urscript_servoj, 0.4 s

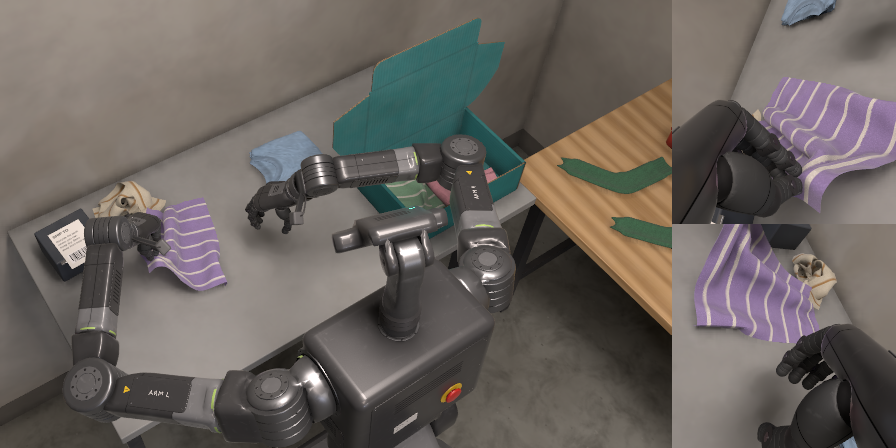R joints 81 36 -82 107 62 -62 34, 491 -45 112, 0 0 -100, 76 64 0, 47, tips 15 16 124, 21 78 125, 4 78 125, -12 79 121, -27 81 109. L joints 72 46 -63 84 85 -64 -18, 571 209 118, 0 0 -100, -64 76 0, 0, tips 15 -36 125, 22 -49 125, 4 -48 126, -13 -47 121, -27 -49 109. Torso joints 285. Base. Camera -447 487 1560, 48 -36 -80, -57 -82 3
servoj([1.4155, 0.6318, -1.4300, 1.8624, 1.0750, -1.0810, 0.5890]) # right
rq_move(129) # right
set_thumb([0.015, 0.016, 0.124]) # right
set_index([0.021, 0.078, 0.125]) # right
set_middle([0.004, 0.078, 0.125]) # right
set_ring([-0.012, 0.079, 0.121]) # right
set_little([-0.027, 0.081, 0.109]) # right
servoj([1.2571, 0.8001, -1.0984, 1.4652, 1.4843, -1.1253, -0.3176]) # left
rq_move(255) # left
set_thumb([0.015, -0.036, 0.125]) # left
set_index([0.022, -0.049, 0.125]) # left
set_middle([0.004, -0.048, 0.126]) # left
set_ring([-0.013, -0.047, 0.121]) # left
set_little([-0.027, -0.049, 0.109]) # left
set_torso([0.285])
set_base([0.000, 0.000, 0.0000])

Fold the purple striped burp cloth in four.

rq_move(128) # right
set_little([-0.027, 0.080, 0.109]) # right
servoj([1.2949, 0.7862, -1.0938, 1.5012, 1.4726, -1.1636, -0.2549]) # left
set_thumb([0.022, -0.083, 0.096]) # left
set_index([0.017, -0.023, 0.110]) # left
set_middle([0.005, -0.034, 0.117]) # left
set_base([0.000, 0.000, 0.0001])
